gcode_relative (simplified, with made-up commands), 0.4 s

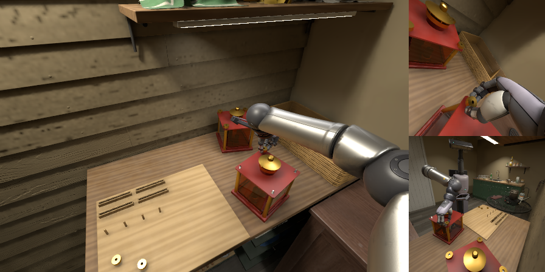R 624 -228 158, -1 0 -100, 62 -78 -1, 16, tips 12 24 104, 20 53 105, 5 52 105, -8 36 47. Base. Camera 137 -4 594, 79 -2 -61, -2 -100 0

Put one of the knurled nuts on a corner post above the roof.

G91 G1 X2.1 Y0.1 Z-0.8 A-0.2 B-0.2 C-14.0 S18.1
M100 (thumb) -2.6 -14.2 3.4
M100 (index) 1.0 8.2 2.2
M100 (middle) 0.2 6.8 2.0
